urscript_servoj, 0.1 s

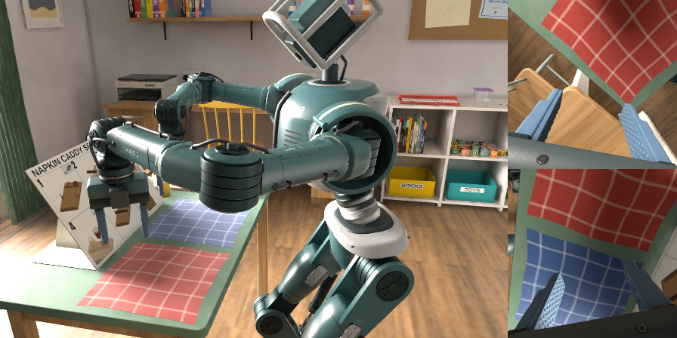R joints 97 29 -94 107 -84 88 -22, 413 -75 180, 0 0 -100, 99 16 0, 67. L joints 97 39 -92 90 96 -92 -29, 504 186 197, 0 0 -100, -99 -16 0, 67. Torso joints 346. Base. Camera 340 958 611, -12 -93 -35, -99 14 -1
servoj([1.6995, 0.5090, -1.6357, 1.8664, -1.4647, 1.5400, -0.3813]) # right
rq_move(99) # right
servoj([1.6954, 0.6802, -1.6112, 1.5766, 1.6736, -1.6069, -0.5104]) # left
rq_move(99) # left
set_torso([0.346])
set_base([0.000, 0.000, 0.0000])

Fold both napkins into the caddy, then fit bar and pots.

servoj([1.6846, 0.4408, -1.6478, 1.8080, -1.4834, 1.5200, -0.1221]) # right
rq_move(106) # right
servoj([1.6590, 0.6925, -1.6089, 1.5534, 1.6399, -1.5915, -0.7940]) # left
rq_move(106) # left
set_base([0.000, 0.000, 0.0002])
